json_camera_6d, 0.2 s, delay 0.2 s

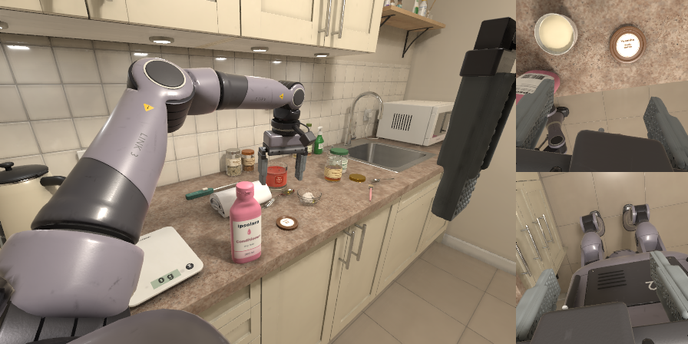R 144 28 93, 0 93 37, 59 30 -75, 94. L 62 13 616, -3 90 44, 95 -10 28, 94. Camera 1332, 0 -93 -37
{"right": {"position": [0.144, 0.028, 0.093], "rotation": [0.809, -0.218, 0.546, 0.588, 0.300, -0.751], "gripper": 0.094}, "left": {"position": [0.062, 0.013, 0.616], "rotation": [-0.299, -0.426, 0.854, 0.954, -0.104, 0.282], "gripper": 0.094}}

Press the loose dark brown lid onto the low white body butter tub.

{"right": {"position": [0.144, 0.028, 0.093], "rotation": [0.809, -0.217, 0.546, 0.588, 0.300, -0.751], "gripper": 0.094}, "left": {"position": [0.089, 0.084, 0.667], "rotation": [-0.224, -0.489, 0.843, 0.974, -0.079, 0.213], "gripper": 0.094}}
